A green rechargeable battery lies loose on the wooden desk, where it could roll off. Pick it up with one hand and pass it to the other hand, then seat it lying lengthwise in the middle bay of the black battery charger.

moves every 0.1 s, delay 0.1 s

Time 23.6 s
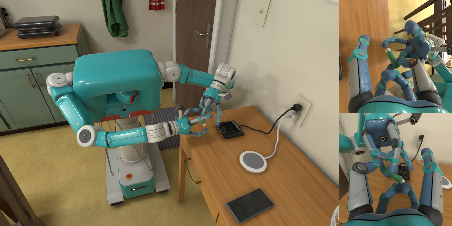C538 R536637411591508540527562426073t500455624i572500623m500541624r517500579e417648402 L536632416453566442477427435009t500511623i573500623m500489624r517500579e578643500

Rt500506500
hold
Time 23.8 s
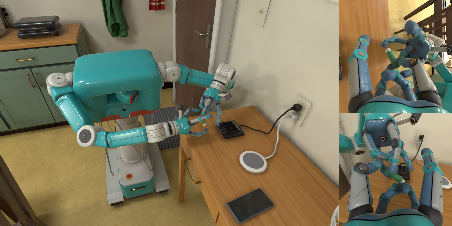C538 R536637411591508540527562426067t500459623i572500623m500540624r517500579e417648402 L536632416453566442477427435009t500511623i573500623m500489624r517500579e578643500

hold
hold
R489497496 L509494500501499499500
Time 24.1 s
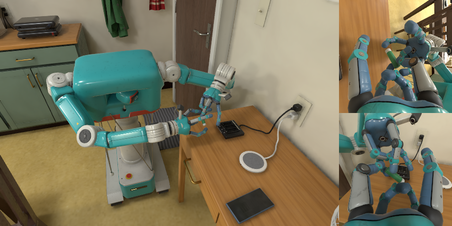C538 R536637411591508540527562426064t500462624i572500623m500539624r517500579e417648402 L536632416453566442477427435009t500511623i573500623m500489624r517500579e578643500

R478495491 L517489499502497498500
R471493488 L516491499504493496500
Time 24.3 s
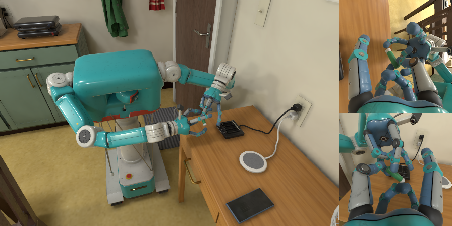C538 R532636410591508540527562426064t500462624i572500623m500539624r517500579e413649399 L539631415454567442477428434009t500511623i573500623m500489624r517500579e579640500

R469490488 L514496501506490493500
R472489489 L513499502508488492500
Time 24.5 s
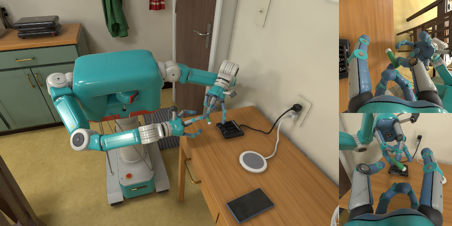C538 R526635407591508540527562426064t500462624i572500623m500539624r517500579e407650395 L543629415460571442479431430009t500511623i573500623m500489624r517500579e580635501

R479490492 L511500502508487492500
R489493496 L510501502508487492500
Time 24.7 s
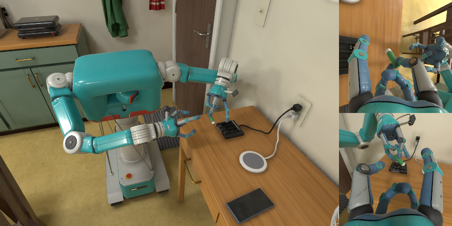C538 R520633404591508540527562426064t500462624i572500623m500539624r517500579e403651393 L546630415470577443482437424009t500511623i573500623m500489624r517500579e581630502

L510502503508487492500
L510502502508487492500
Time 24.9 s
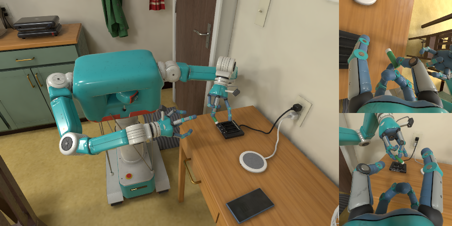C538 R518632404591508540527562426064t500462624i572500623m500539624r517500579e402651393 L548630416480582446486443419009t500511623i573500623m500489624r517500579e582624502

L509501502509487492500
R500499501 L509500502508487491500e499468496
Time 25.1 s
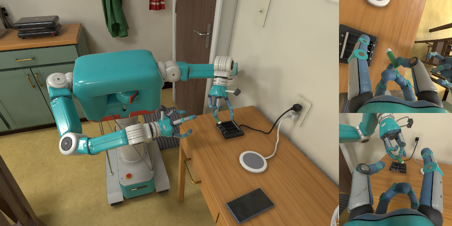C538 R518632404591508540527562426064t500462624i572500623m500539624r517500579e402651393 L551631416491586450492449414009t500511623i573500623m500489624r517500579e582617502

L509501502508487491500
L509502501508487492500e496464496
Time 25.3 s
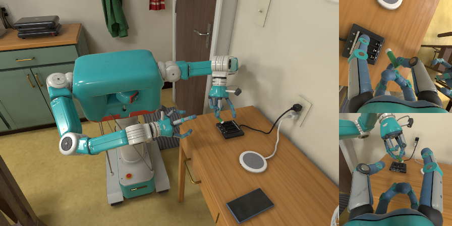C538 R519632404591508540527562426064t500462624i572500623m500539624r517500579e402651393 L553632416502589455497455411009t500511623i573500623m500489624r517500579e581609501

L509501501508487492500e497474490
L510500502507487492500e500494481
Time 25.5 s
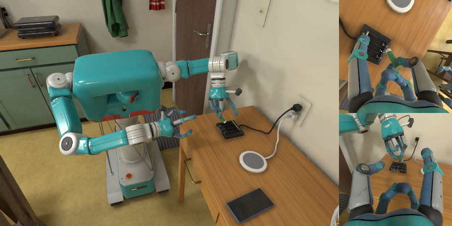C538 R519632404591508540527562426064t500462624i572500623m500539624r517500579e402651393 L555633417509591460502459409009t500511623i573500623m500489624r517500579e581605501

L510501502507488491500
L509502502508488491500
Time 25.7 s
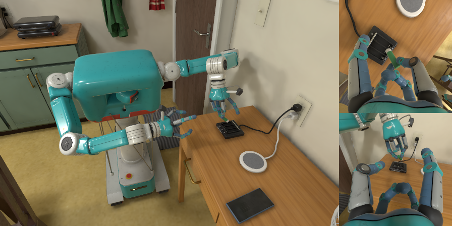C538 R519632404591508540527562426064t500462624i572500623m500539624r517500579e402651393 L558633417521592468511465407009t500511623i573500623m500489624r517500579e581604494

L509501501508487491500e501508473
L509503501509488492500e499505474
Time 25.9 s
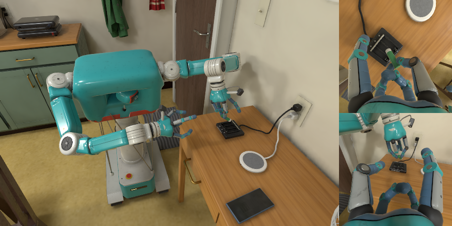C538 R519632404591508540527562426064t500462624i572500623m500539624r517500579e402651393 L560634417528592474516468406009t500511623i573500623m500489624r517500579e581606491

L509505501510490492500e498503476
L507506500511492494500e497499479
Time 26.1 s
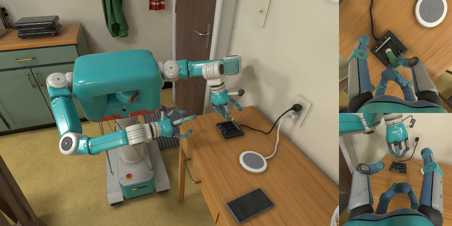C538 R519632404591508540527562426064t500462624i572500623m500539624r517500579e402650393 L563635418537592485525475406009t500511623i573500623m500489624r517500579e581607483

L505507500511495496500e496492484
L503508500510499499500e497493489
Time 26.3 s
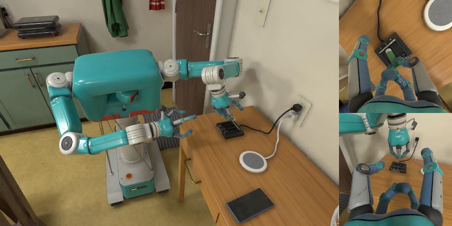C538 R519632404591508540527562426064t500462624i572500623m500539624r517500579e402651393 L564637418541591495529482406009t500511623i573500623m500489624r517500579e580606479

L501507501508502501500e498497493
R500497501499500500500 L500503501504502501500e499498497
